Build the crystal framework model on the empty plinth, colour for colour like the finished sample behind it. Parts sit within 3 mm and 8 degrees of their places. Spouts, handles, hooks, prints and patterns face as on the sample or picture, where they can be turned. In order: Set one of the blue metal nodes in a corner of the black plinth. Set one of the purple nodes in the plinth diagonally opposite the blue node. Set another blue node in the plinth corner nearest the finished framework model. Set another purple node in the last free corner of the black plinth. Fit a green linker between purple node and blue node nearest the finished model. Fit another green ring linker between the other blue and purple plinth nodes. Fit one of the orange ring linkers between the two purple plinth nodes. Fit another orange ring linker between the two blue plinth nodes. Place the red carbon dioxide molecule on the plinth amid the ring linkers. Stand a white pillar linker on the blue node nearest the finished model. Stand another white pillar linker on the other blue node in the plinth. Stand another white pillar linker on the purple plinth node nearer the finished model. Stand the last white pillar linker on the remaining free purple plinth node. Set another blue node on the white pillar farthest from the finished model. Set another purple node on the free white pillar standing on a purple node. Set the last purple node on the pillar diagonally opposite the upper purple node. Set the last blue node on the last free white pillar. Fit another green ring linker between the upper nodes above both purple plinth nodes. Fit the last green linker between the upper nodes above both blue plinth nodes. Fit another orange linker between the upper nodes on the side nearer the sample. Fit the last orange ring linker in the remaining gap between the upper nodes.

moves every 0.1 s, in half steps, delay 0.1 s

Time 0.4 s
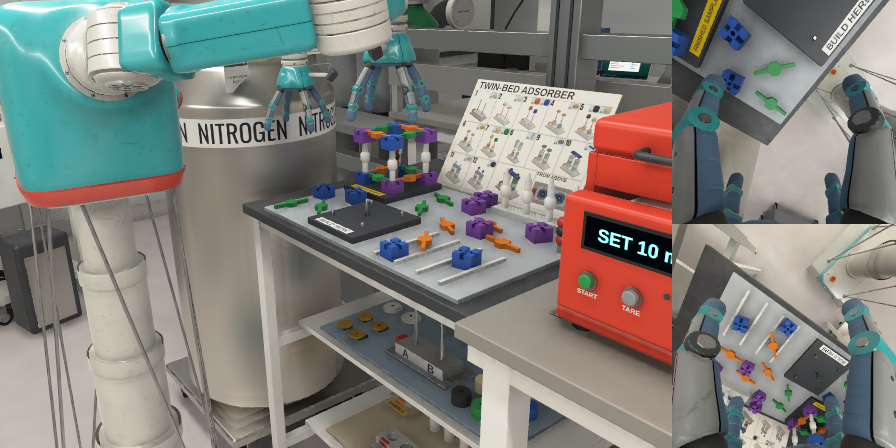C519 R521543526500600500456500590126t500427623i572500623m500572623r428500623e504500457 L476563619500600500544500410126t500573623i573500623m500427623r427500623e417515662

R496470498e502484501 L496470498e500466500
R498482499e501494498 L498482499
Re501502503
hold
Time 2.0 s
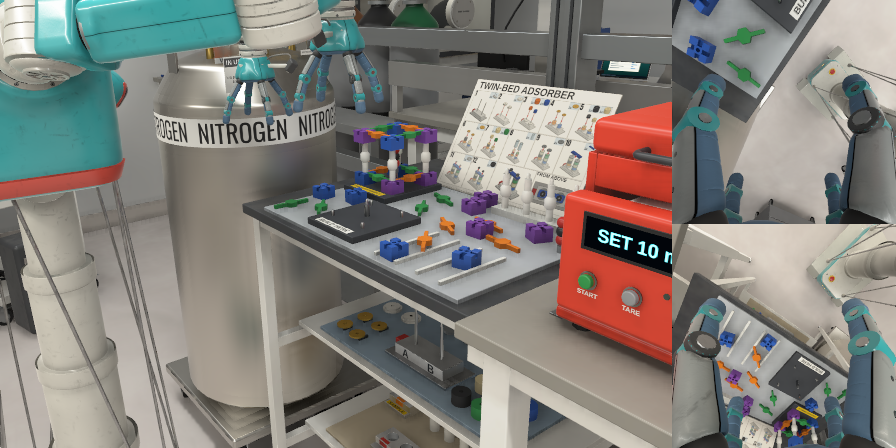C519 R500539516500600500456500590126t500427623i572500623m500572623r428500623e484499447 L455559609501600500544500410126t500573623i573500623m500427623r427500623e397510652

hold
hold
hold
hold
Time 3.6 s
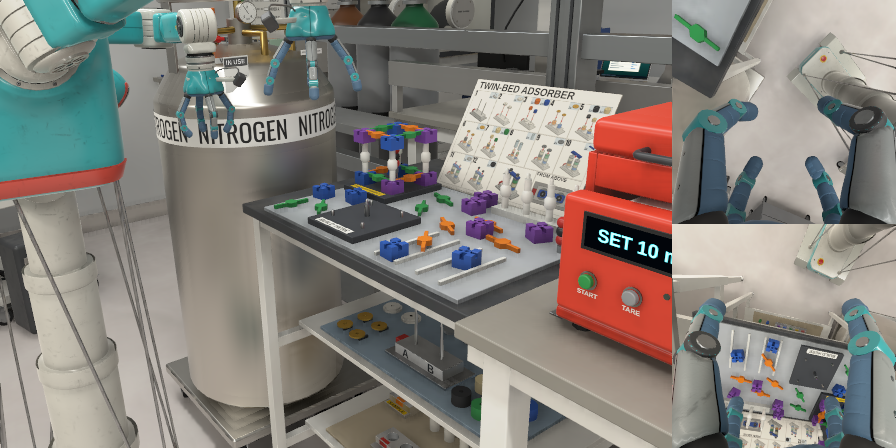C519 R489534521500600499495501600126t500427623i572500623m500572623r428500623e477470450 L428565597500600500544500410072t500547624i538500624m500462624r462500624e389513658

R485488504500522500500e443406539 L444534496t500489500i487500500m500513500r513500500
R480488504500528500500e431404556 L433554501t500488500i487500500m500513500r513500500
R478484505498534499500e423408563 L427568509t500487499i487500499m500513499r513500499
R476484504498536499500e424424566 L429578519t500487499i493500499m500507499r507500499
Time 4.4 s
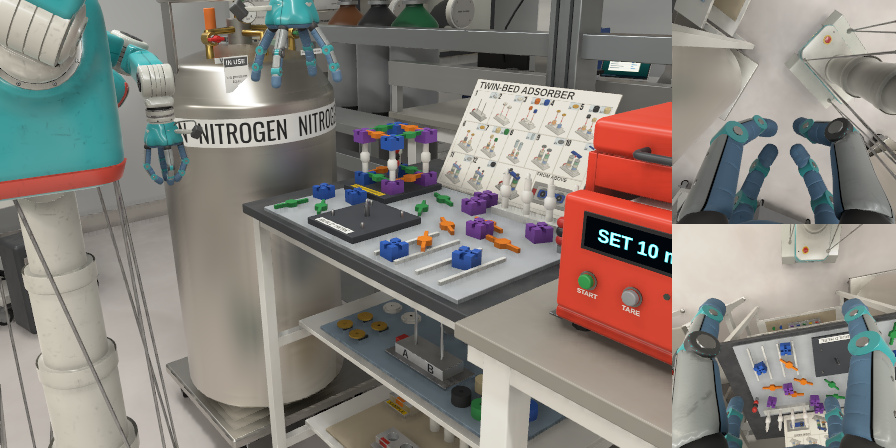C519 R482529523500600499536501593126t500427623i572500623m500572623r428500623e450436471 L401594603500600500544500410017t500518622i513500621m500487621r487500621e365529665

Lt500489495i487500493m500513493r513500493
Lt500503503i509500504m500492504r491500504
Lt500503502
hold
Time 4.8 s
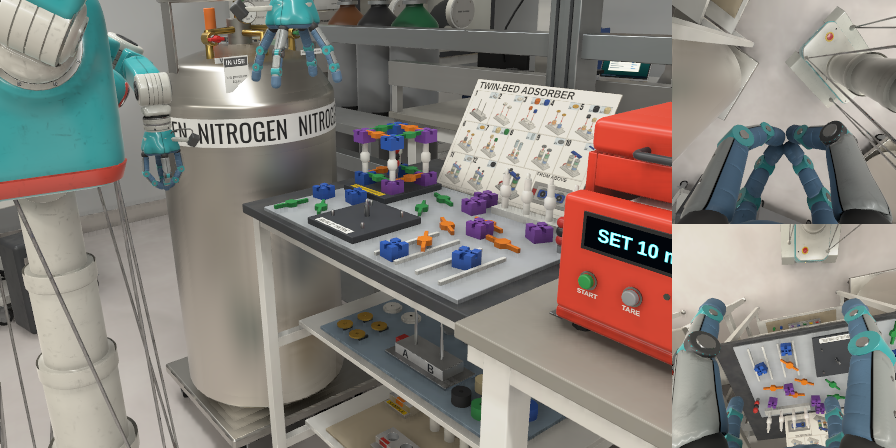C519 R483529523499600499536501593126t500427623i572500623m500572623r428500623e450436471 L400596604500600500544500410015t500516622i513500622m500487622r487500622e364529665

hold
R497494496 L499494497
Lm500499500
R496496498
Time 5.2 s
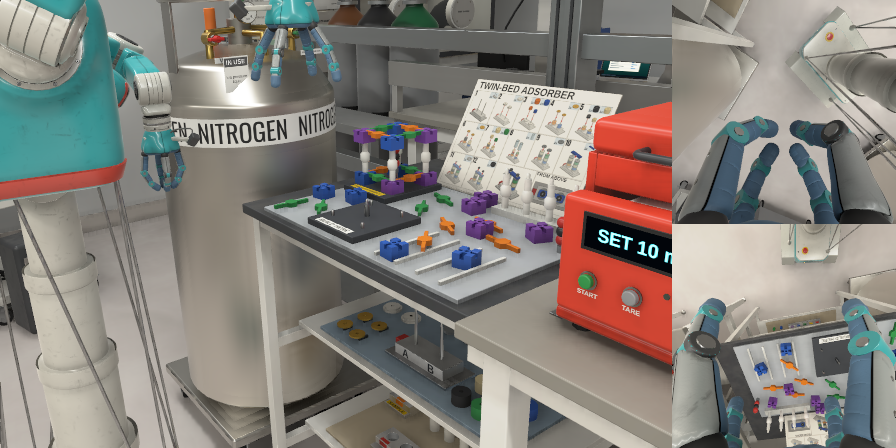C519 R482529523499600499536501593126t500427623i572500623m500572623r428500623e450436471 L400595604500600500544500410019t500517623i517500623m500484623r483500623e364529665

hold
hold
R498498499500486500500 L490514506
R498498499500472500500 L479532512
R498498499500466500500 L468552520
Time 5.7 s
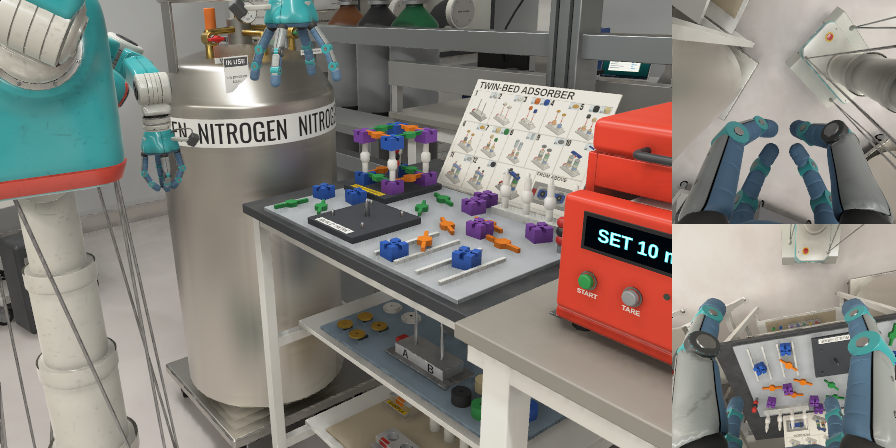C519 R482529523499600499529501596126t500427623i572500623m500572623r428500623e451437470 L399598605500600500544500410020t500517623i517500623m500484623r483500623e361530665

R498496499500464500500 L460568528
R498496499500464500500 L454580531
R498498499500466500500 L450584530
R498498499500466500500e518514482 L450588525
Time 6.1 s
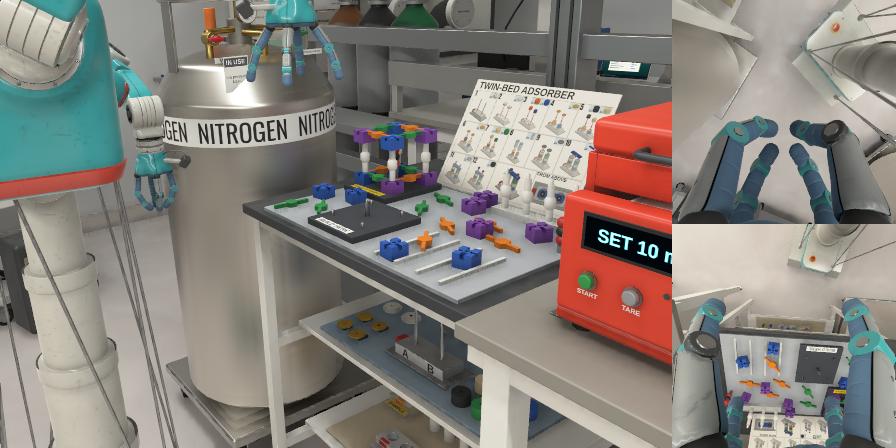C519 R482529523499600499506501600126t500427623i572500623m500572623r428500623e453438468 L392611610500600500544500410020t500517623i517500623m500484623r483500623e353534666

R498498499500466500500e523518475 L452590521
R499498497500466500500 L454590518
R498498499500466500500e520518481 L453590515
R497498501502466501500e524522478 L453592511
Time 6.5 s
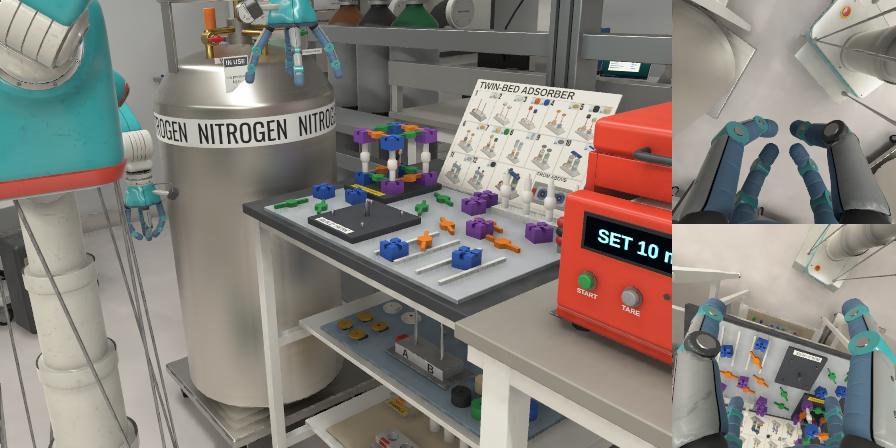C519 R482529522500600499480501598126t500427623i572500623m500572623r428500623e457441464 L382631615500600500544500410020t500517623i517500623m500483623r483500623e343540663

R498498499500466500500 L455592505
R501498498500466500500 L457594502e486546473
R498498499500466500500 L456594499e490550469
R497496501500466500500 L457594493e489554464
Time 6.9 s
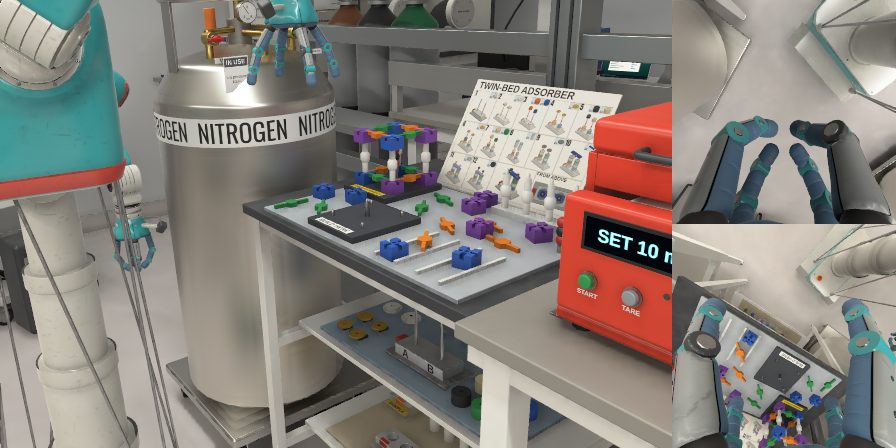C519 R482529522500600499455501590126t500427623i572500623m500572623r428500623e460445461 L372652616500600500544500410020t500517623i517500623m500483623r483500623e339550658

R498498499500468500500 L459594489e489556457
R501498498501480498500 L460594487
L461594488
R498496499500500500500 L461594488
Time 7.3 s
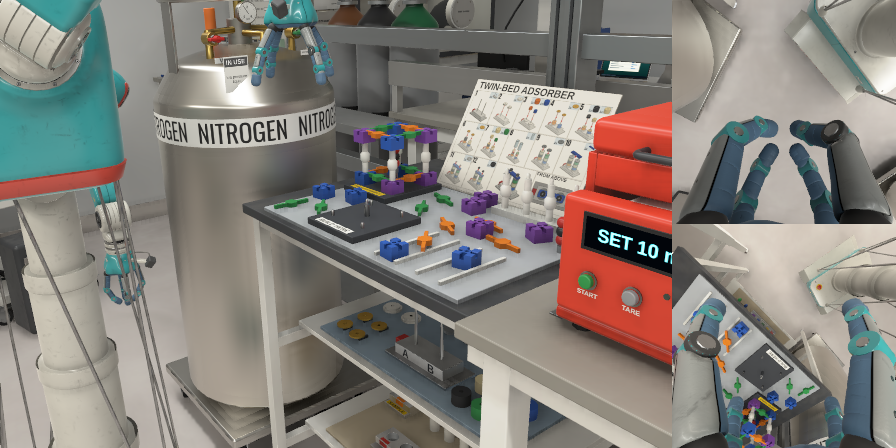C519 R482529523500600499437501578126t500427623i572500623m500572623r428500623e462446460 L363673614500600500544500410020t500517623i517500623m500483623r483500623e337562649

L460592490e487558430
L462588491e482556421
L464580492e493552421
L472560493
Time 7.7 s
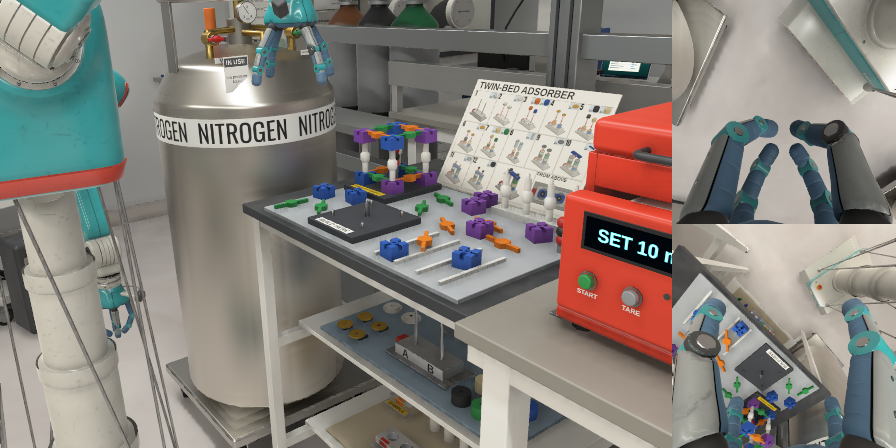C519 R482529522500600499437501578126t500427623i572500623m500572623r428500623e462446460 L354696612500600500544500410020t500517623i517500623m500483623r483500623e334577630

L482538496
L491518500
L496504500
hold
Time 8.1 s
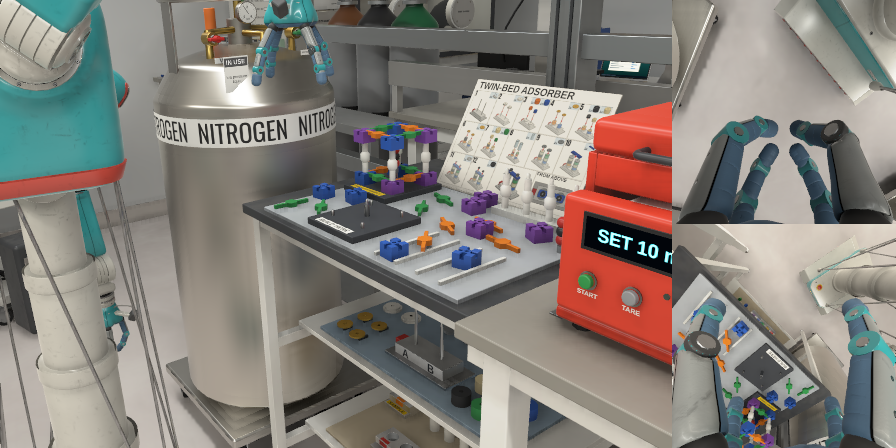C519 R482529522500600499437501578126t500427623i572500623m500572623r428500623e461446460 L350704611500600500544500410020t500517623i517500623m500483623r483500623e336581624

hold
hold
B508500500
B521500500
B535500500
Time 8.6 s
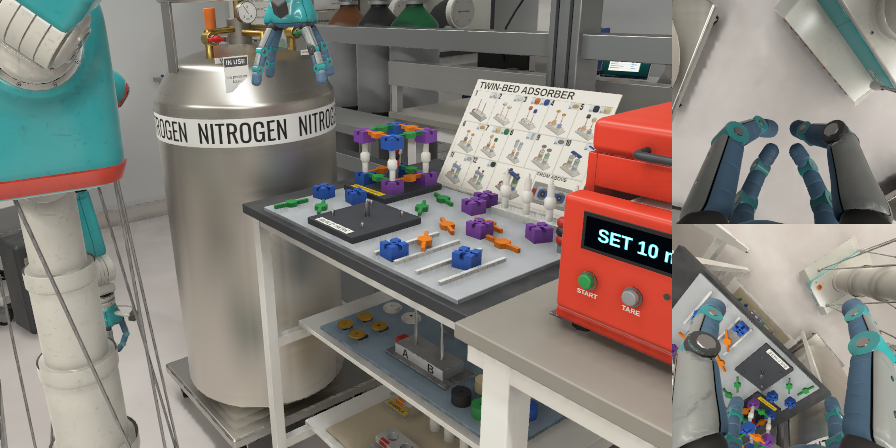C519 R482528523500600499437501578126t500427623i572500623m500572623r428500623e463446460 L351704611500600500544500410020t500517623i517500623m500483623r483500623e337581624

B546500501
B554500501
B556500501
B554500502
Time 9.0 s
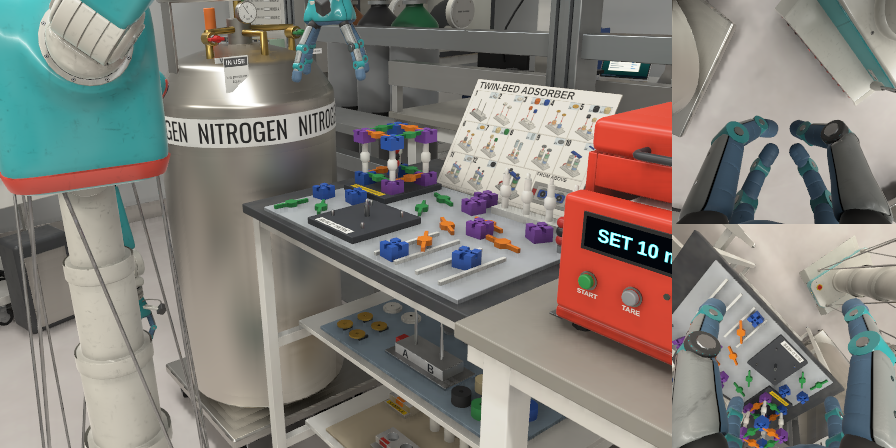C519 R503529533500600499437501578126t500427623i572500623m500572623r428500623e485446471 L371704621500600500544500410020t500517623i517500623m500483623r483500623e359581635

B548500502
B537500502
B523500501
B510500503
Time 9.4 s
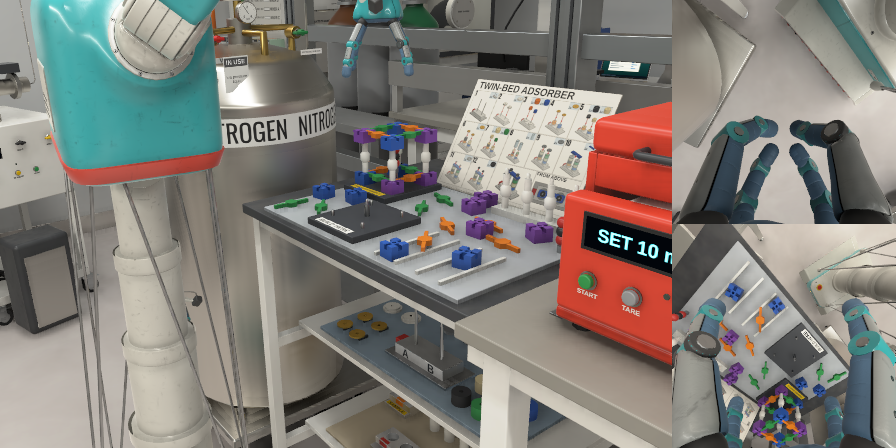C519 R519529541499600499437500578126t500427623i572500623m500572623r428500623e498446478 L387704629500600500544500410020t500517623i517500623m500483623r483500623e371581642

B507501512
L498498499 B512501527
R505500507 B518501542
L503500504 B523501554
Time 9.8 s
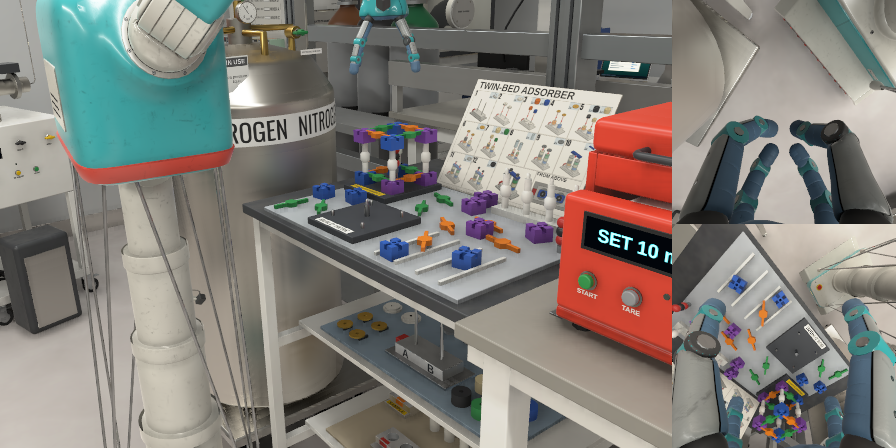C519 R523528549500600499433501574126t500427623i572500623m500572623r428500623e508446488 L387704630500600500549500413020t500517623i517500623m500483623r483500623e371581642

B527501566
B530503568
B531505564
R501500506 B529505560
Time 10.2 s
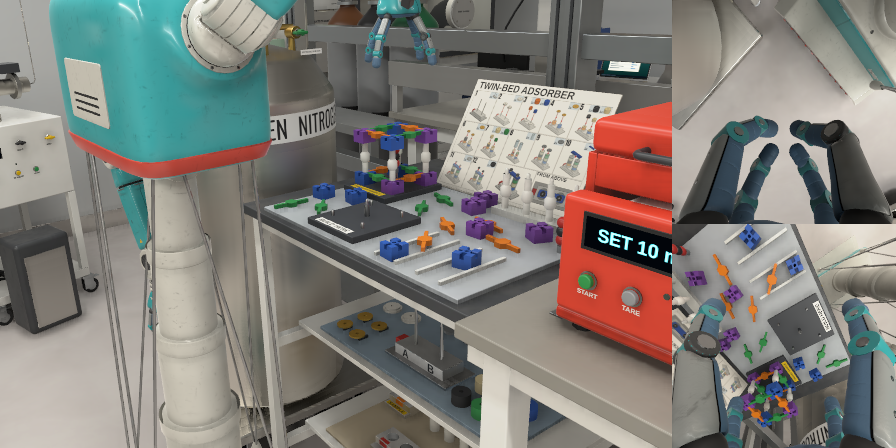C519 R531529578500600499420501560126t500427623i572500623m500572623r428500623e530446516 L381704630500600500565500424020t500517623i517500623m500483623r483500623e363581638

B526506550
B521508530
B514510510
R499496496 L501498502 B507511498
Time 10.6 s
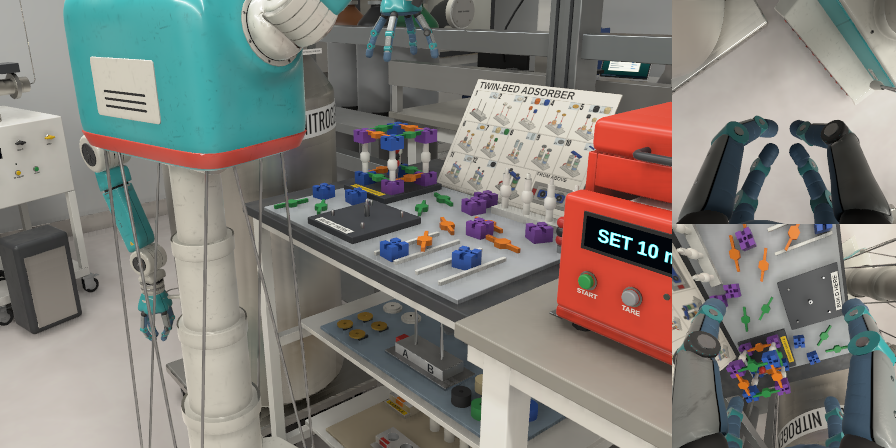C519 R534529603500600499411501545126t500427623i572500623m500572623r428500623e541446538 L377704628500600500577500436020t500517623i517500623m500483623r483500623e359581634

hold
hold
hold
hold
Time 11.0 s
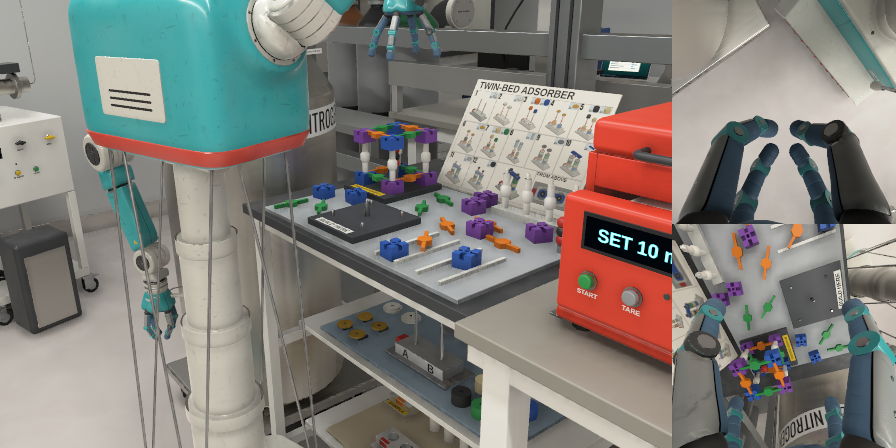C519 R534529602500600499411501546126t500427623i572500623m500572623r428500623e541446536 L378704629500600500577500436020t500517623i517500623m500483623r483500623e360581635

hold
hold
hold
R497498500
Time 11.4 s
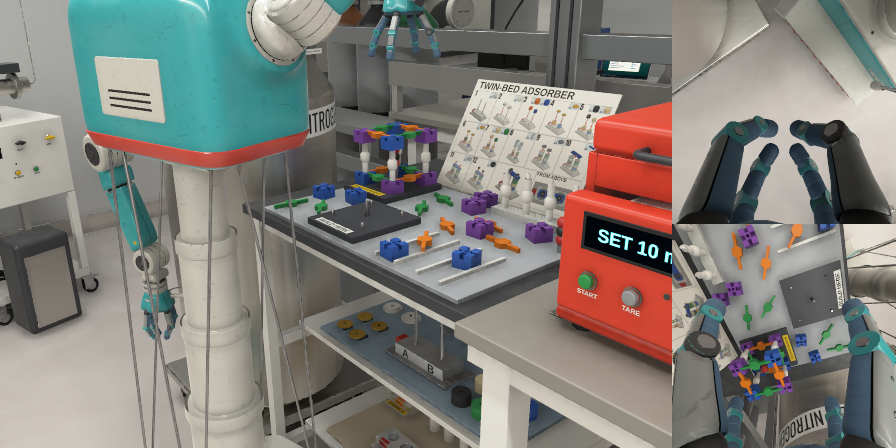C519 R535529602500600499411501546126t500427623i572500623m500572623r428500623e541446536 L378704629500600500577500436020t500517623i517500623m500483623r483500623e360581635

hold
B500500500
E488503
E461509
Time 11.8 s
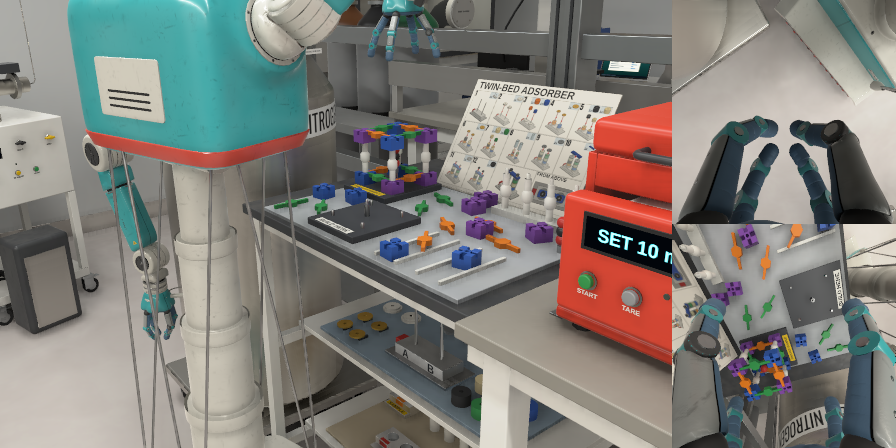C519 R534529602500600499411501546126t500427623i572500623m500572623r428500623e541446536 L378704629500600500577500436020t500517623i517500623m500483623r483500623e359581635

E430516
E408521
E406522
E426517
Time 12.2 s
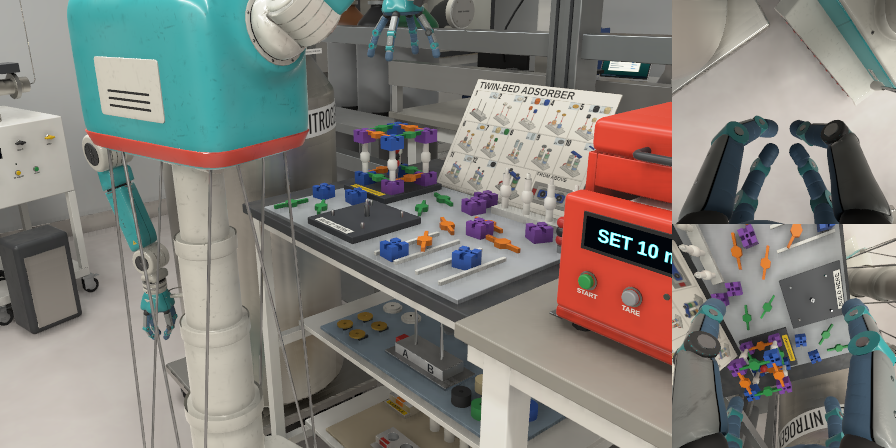C519 R534529602500600499411501546126t500427623i572500623m500572623r428500623e541446536 L378704629500600500577500436020t500517623i517500623m500483623r483500623e359581635

R499496497
hold
hold
hold
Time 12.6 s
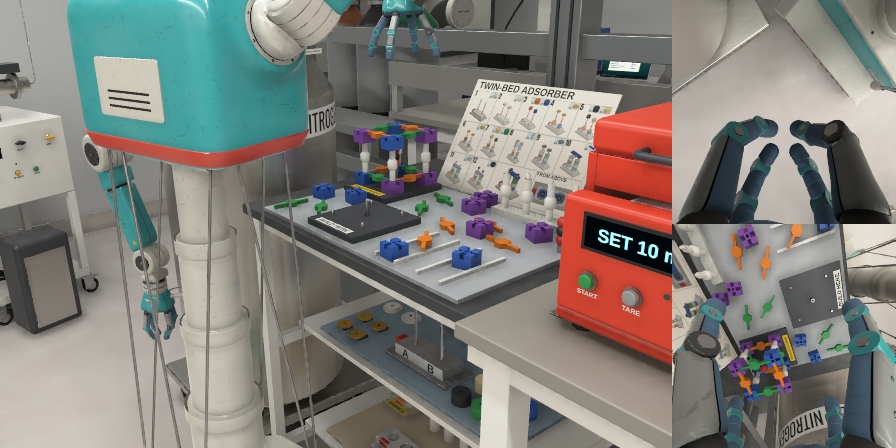C519 R534529602500600499411501546126t500427623i572500623m500572623r428500623e541446536 L378704629500600500577500436020t500517623i517500623m500483623r483500623e359581635

hold
hold
hold
Re509508499
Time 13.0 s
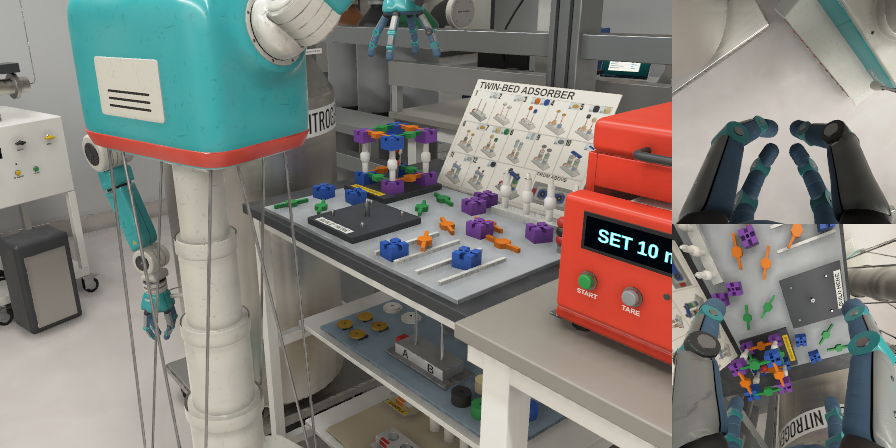C519 R534529602500600499411501546126t500427623i572500623m500572623r428500623e541446536 L378704629500600500577500436020t500517623i517500623m500483623r483500623e359581635

R498498499e526524495
Re540540492
Re542546492
R501498498e539546494
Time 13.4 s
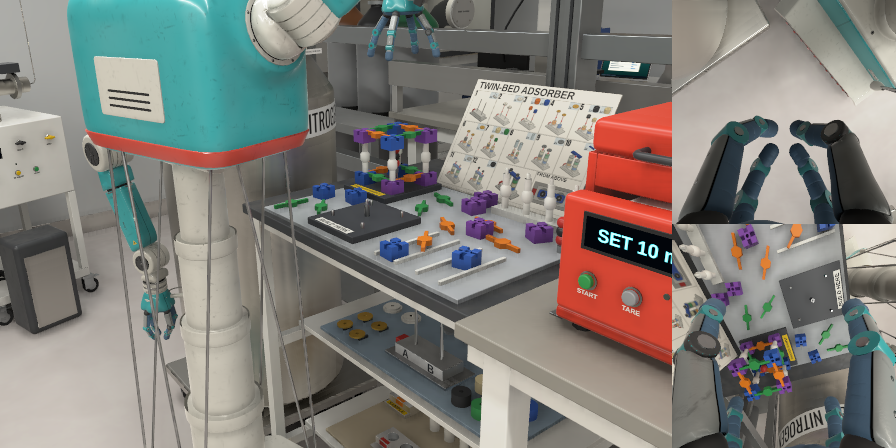C519 R534529602500600499411501546126t500427623i572500623m500572623r428500623e546451535 L378704629500600500577500436020t500517623i517500623m500483623r483500623e360581635

Re536546495
Re533548498
Re532550500
Re529550503
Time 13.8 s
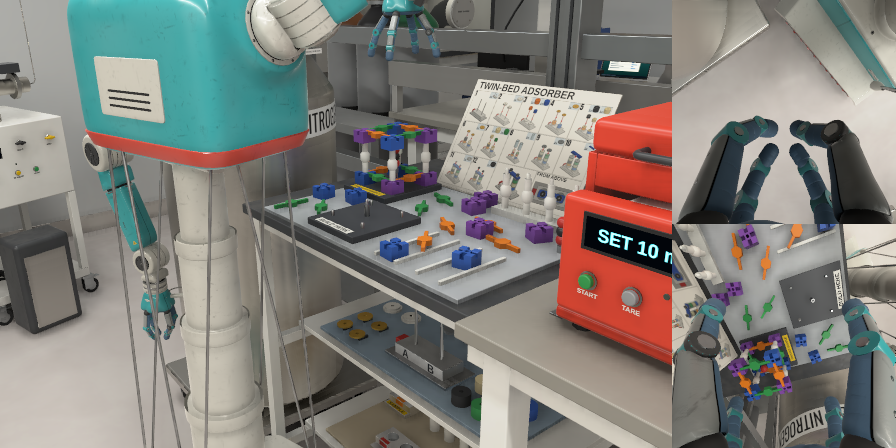C519 R534529602500600499411501546126t500427623i572500623m500572623r428500623e554461534 L378704629500600500577500436020t500517623i517500623m500483623r483500623e360581635

Re526550504
Re524552505
Re523556507
Re521554508
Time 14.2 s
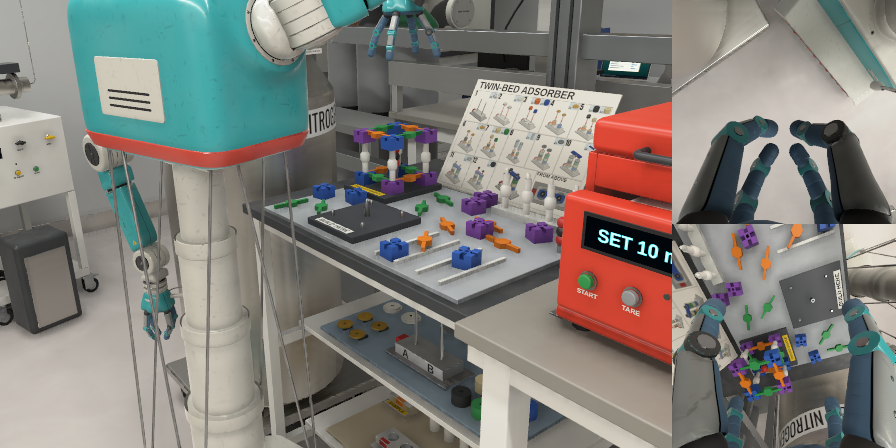C519 R534529602501600499411501546126t500427623i572500623m500572623r428500623e560472535 L378704629500600500577500436020t500517623i517500623m500483623r483500623e360581635

Re517554511
Re515554512
R501498498e510540508
Re505520504
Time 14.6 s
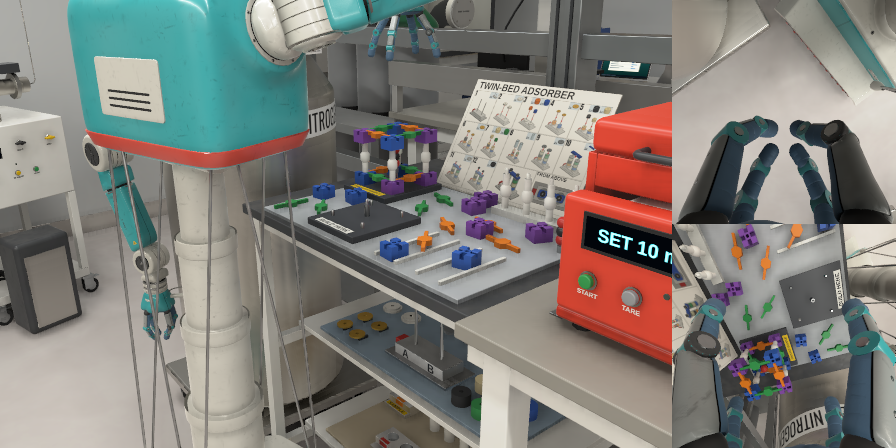C519 R534529602500600499411501546126t500427623i572500623m500572623r428500623e563484537 L378704629500600500577500436020t500517623i517500623m500483623r483500623e359581635

hold
hold
hold
R488512508500492500500t500507500i493500500m500493500r507500500
R478528517500480500500t500512500i488500500m500488500r512500500
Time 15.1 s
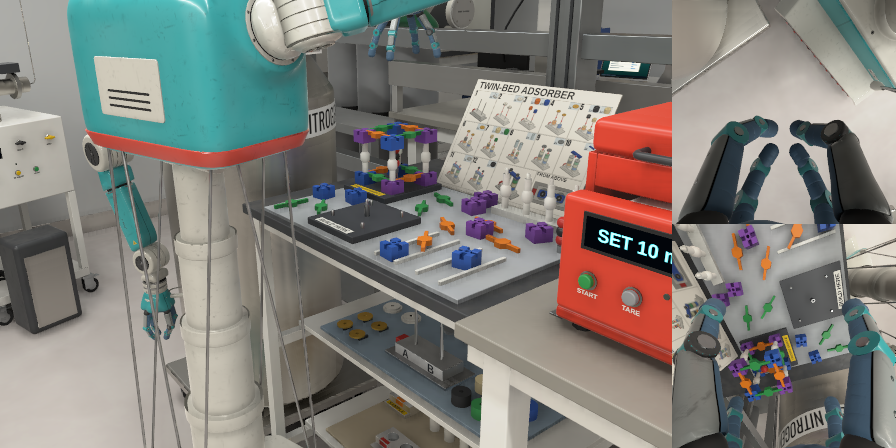C519 R535529602501600499411501546126t500427623i572500623m500572623r428500623e564486537 L378704629500600500577500436020t500517623i517500623m500483623r483500623e360581635

R472540523500472500500t500511500i489500500m500489500r511500500
R471544525500466500500t500509499i490500499m500490499r510500499
R472542523500464500500t500506500i490500500m500490500r510500500
R474538522500464500500t500505500i489500500m500489500r511500500
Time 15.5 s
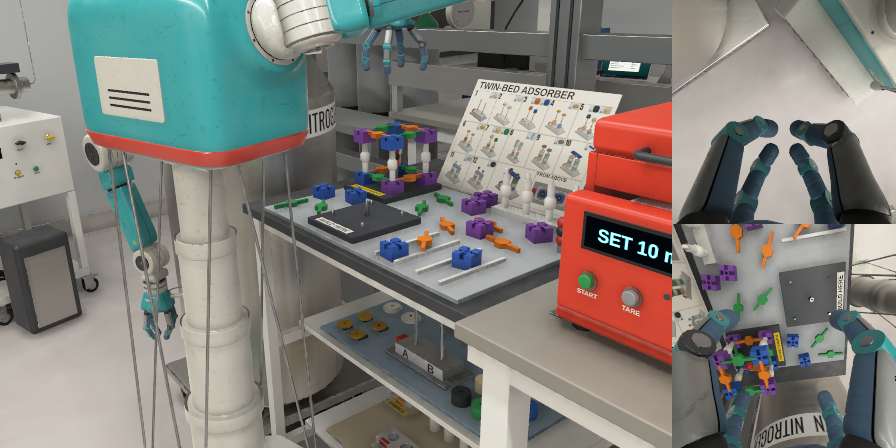C519 R529537607500600499404501528105t500441623i559500624m500559624r441500624e563491544 L378704629500600500577500436020t500517623i517500623m500483623r483500623e360581635

R476536523500464500500t500505500i488500500m500488500r512500500
R477532521500462500500t500506500i489500500m500489500r511500500
R478530519500462500500t500508500i489500500m500489500r511500500
R478530517500464500500t500508500i488500500m500488500r512500500
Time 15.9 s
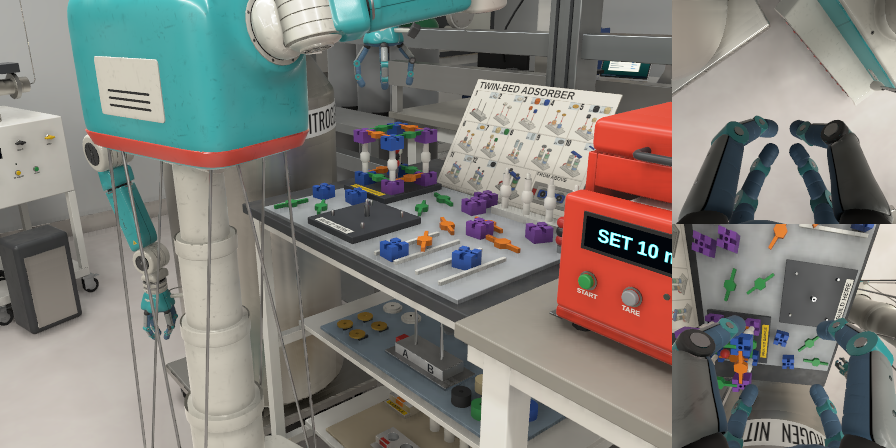C519 R523546612501600499400501496082t500449623i544500623m500544623r456500623e561497552 L378704629500600500577500436020t500517623i517500623m500483623r483500623e360581635

R478530517500464500500t500509500i488500500m500488500r512500500
R480528518502464501500t500508500i495500500m500495500r505500500
R481528516502464501500t500512500i495500500m500495500r505500500
R482528514500464500500t500506500i498500500m500498500r502500500
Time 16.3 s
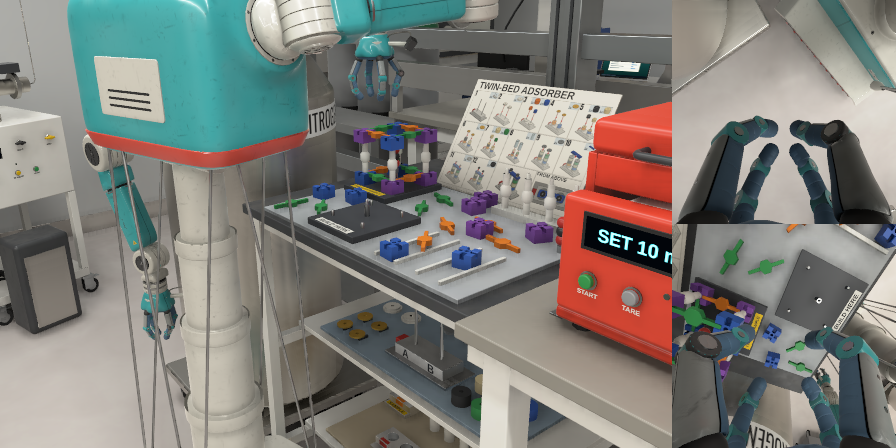C519 R520552616500600499404500472062t500458623i534500624m500534624r466500624e560500556 L378704629500600500577500436020t500517623i517500623m500483623r483500623e360581635

R481526516500464500500t500509498i483500495m500483495r517500495
R481526516500464500500t500504500i499500500m500499500r501500500
R481526516500464500500t500509498i489500497m500489497r511500497
R482526514500464500500t500501501i506500502m500506502r494500502
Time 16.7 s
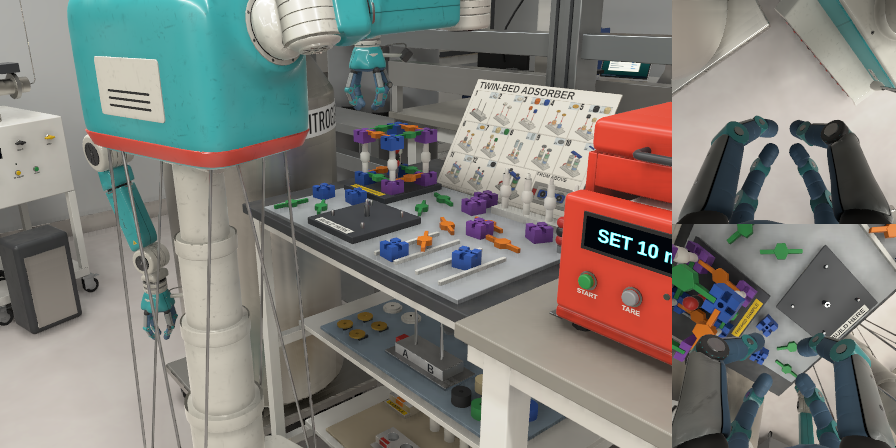C519 R516559620500600499415500447043t500468622i525500622m500525622r475500622e557504561 L378704629500600500577500436020t500517623i517500623m500483623r483500623e360581635

R482524514500464500500
R482524514502464501500
R483524517502464501500t500499500
R481526516500464500500
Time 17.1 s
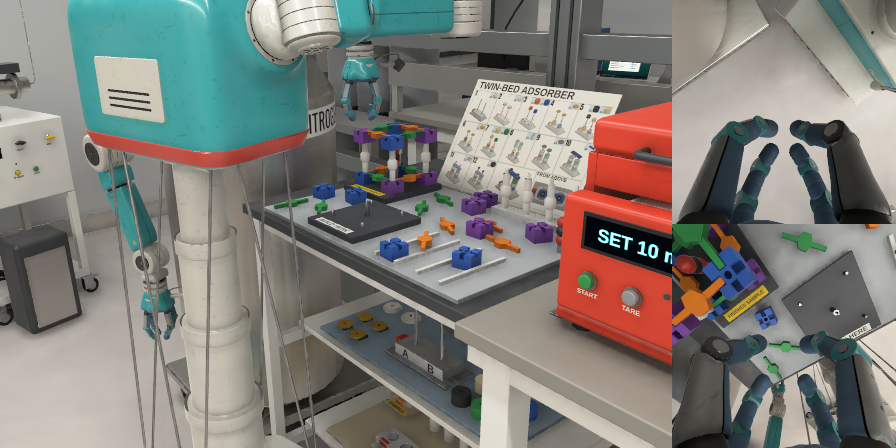C519 R511565623500600500435500424047t500469623i530500623m500530623r470500623e554509566 L378704629500600500577500436020t500517623i517500623m500483623r483500623e360581635

R482526514500462500500
R482526514500462500500
R482524514500464500500
R483524517500464500500
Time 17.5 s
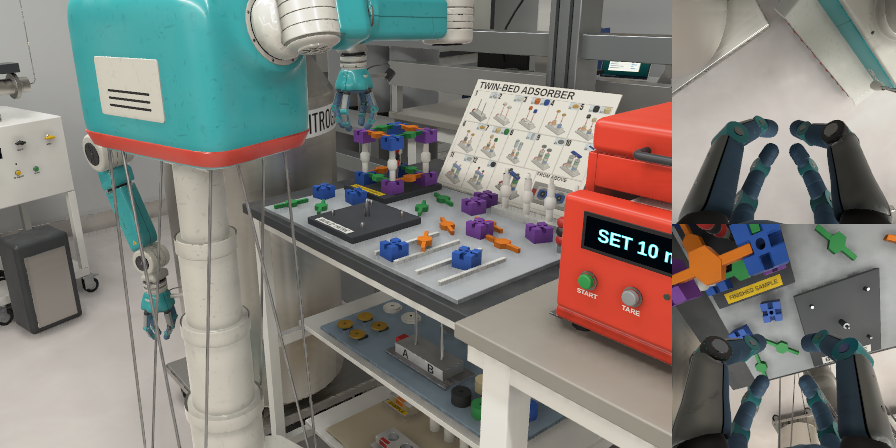C519 R507572627500600499459499409047t500469623i530500623m500530623r470500623e550512571 L378704629500600500577500436020t500517623i517500623m500483623r483500623e360581635

R481526516500464500500
R481526516502464501500
R481526516502464501500
R481528516500464500500
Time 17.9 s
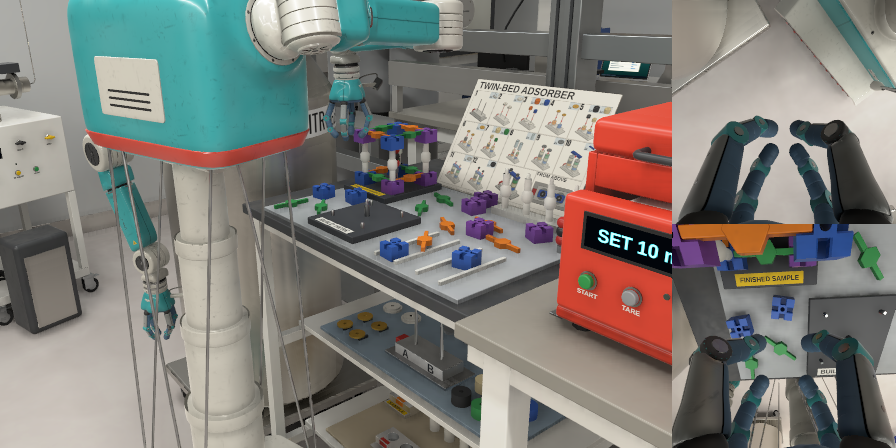C519 R504577630500600499482499402047t500469623i530500623m500530623r470500623e548514574 L378704629500600500577500436020t500517623i517500623m500483623r483500623e360581635

R481528516500464500500
R481528516500464500500
R478528517500464500500
R478530519502464501500
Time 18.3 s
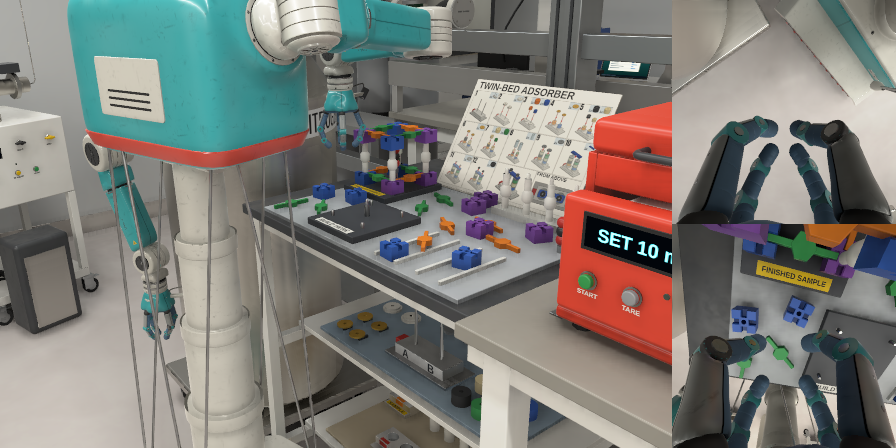C519 R500584634500600499510499400047t500469623i530500623m500530623r470500623e543518578 L378704629500600500577500436020t500517623i517500623m500483623r483500623e360581635

R478532519502464501500
R478534519500464500500
R475534520500462500500
R474536522500462500500
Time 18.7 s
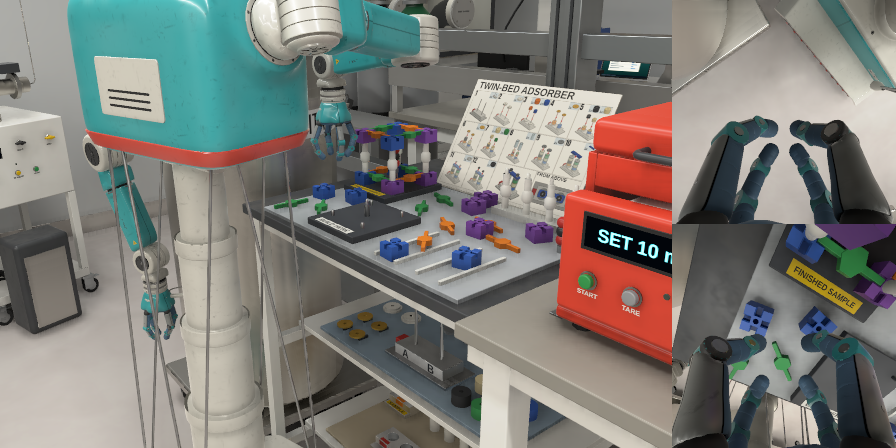C519 R494592639500600499540499408047t500469623i530500623m500530623r470500623e535523583 L378704629500600500577500436020t500517623i517500623m500483623r483500623e360581635

R472542523502464501500
R471544525502466501500
R478542519500472500500
R487538510500482500500
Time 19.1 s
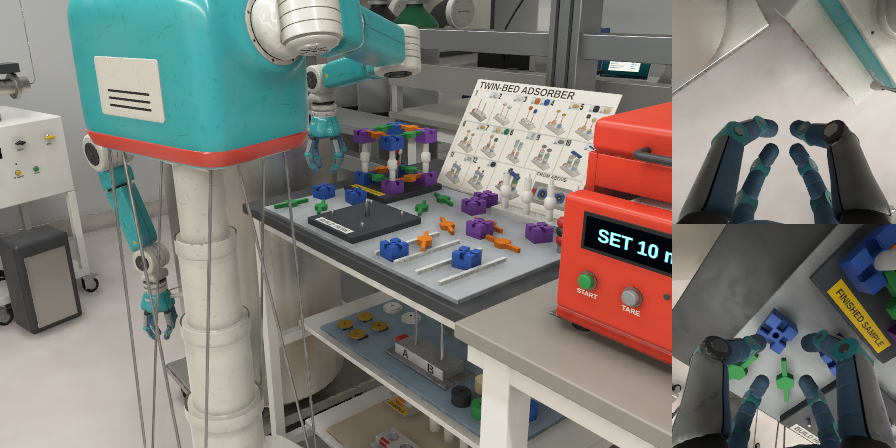C519 R489600644500600499561500420047t500469623i530500623m500530623r470500623e528527586 L378704629500600500577500436020t500517623i517500623m500483623r483500623e360581635

R494522504502492501500
hold
R501498498501500498500
hold
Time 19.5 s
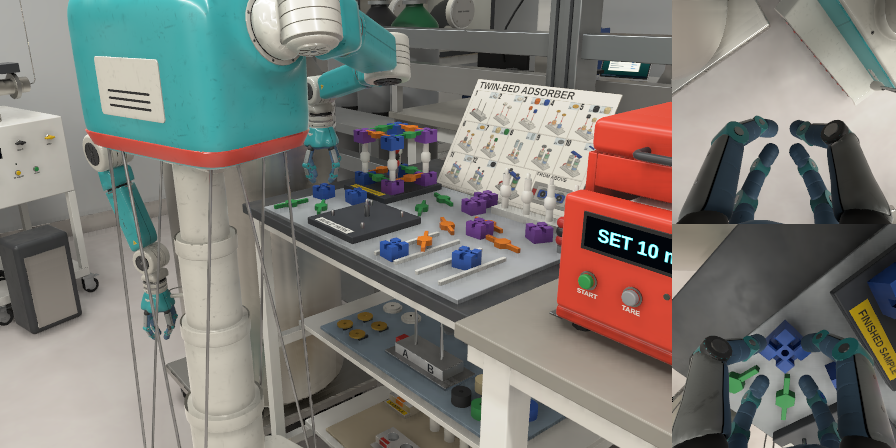C519 R488606646500600500567500426047t500469623i530500623m500530623r470500623e524530588 L378704629500600500577500436020t500517623i517500623m500483623r483500623e360581635

R500498500
R501512498
R500528496503500499500
R500536496
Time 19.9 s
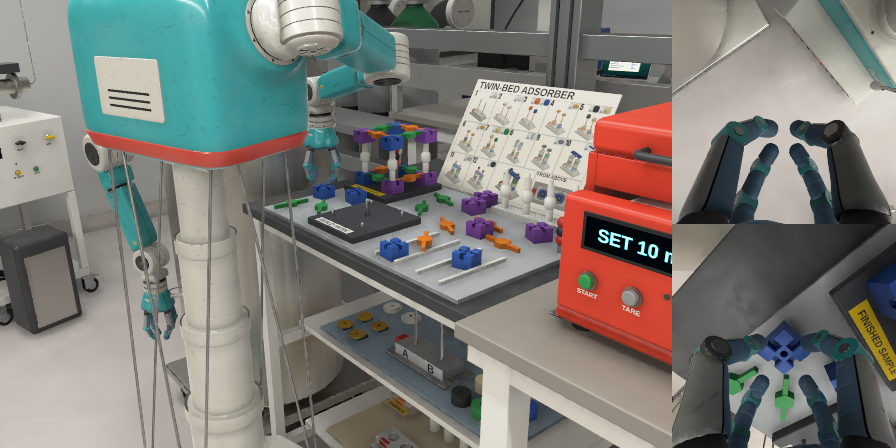C519 R488607645500600500567499426047t500469623i530500623m500530623r470500623e524530588 L378704629500600500577500436020t500517623i517500623m500483623r483500623e360581635

R499532497
R498526499
R500518500
hold
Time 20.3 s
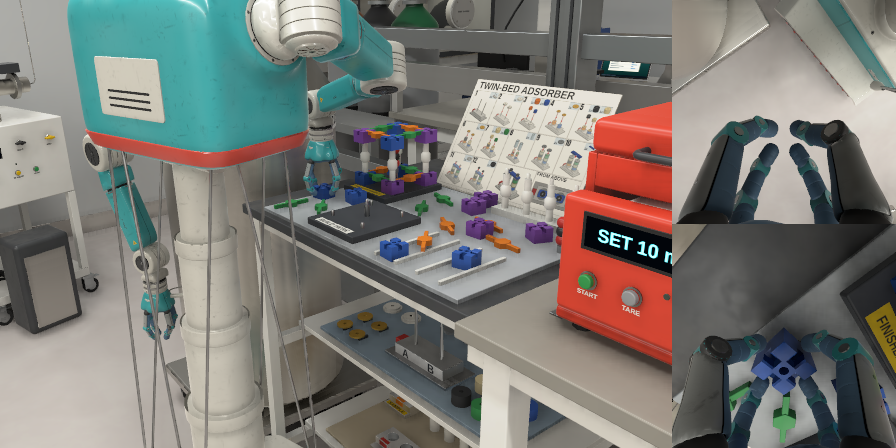C519 R488615645501600501567500426047t500469623i530500623m500530623r470500623e522535587 L378704629500600500577500436020t500517623i517500623m500483623r483500623e360581635

R498500499
R498498499
hold
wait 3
R502498501
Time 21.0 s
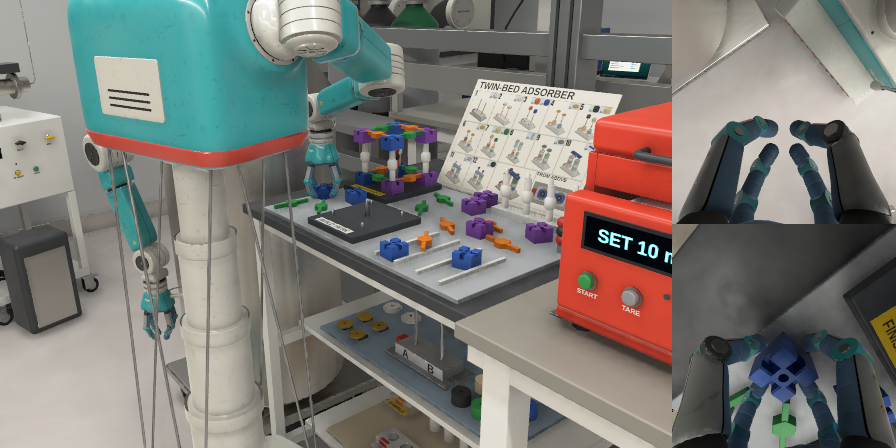C519 R488616645501600501567500426047t500469623i530500623m500530623r470500623e521535587 L378704629500600500577500436020t500517623i517500623m500483623r483500623e360581635

hold
hold
hold
Rt500505500i494500500m500494500r506500500
hold
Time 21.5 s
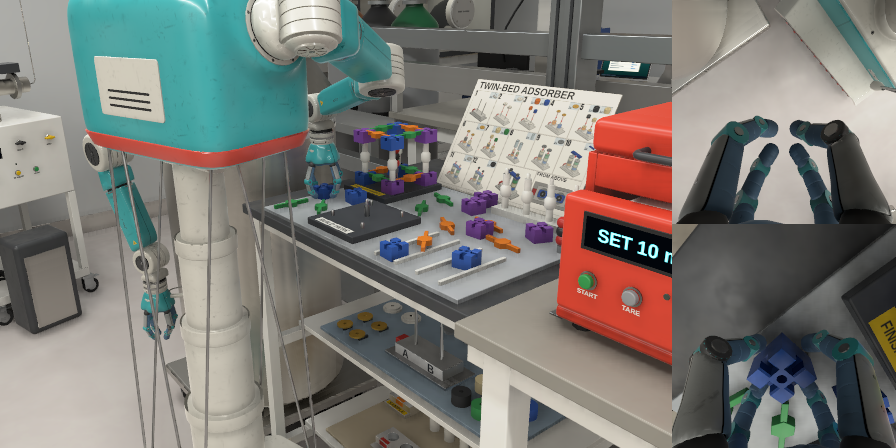C519 R488616645501600501567500426047t500469623i530500623m500530623r470500623e521535587 L378704629500600500577500436020t500517623i517500623m500483623r483500623e360581635

Rt500505500
Rt500504499i493500498m500493498r507500498
Rt500510496i485500493m500485493r516500493
Rt500513495i481500491m500481491r520500491
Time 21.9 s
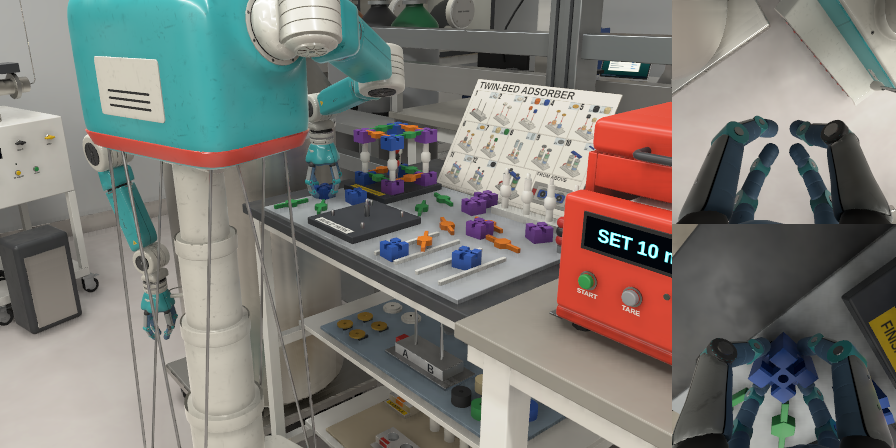C519 R488616645501600501567500426037t500474623i525500623m500524623r475500623e521535587 L378704629500600500577500436020t500517623i517500623m500483623r483500623e360581635

R499488497t500511495i484500493m500484493r517500492
R500472496t500510496m500485494r516500493
R502464484
R505470464500502500500t500511496i484500493r517500493
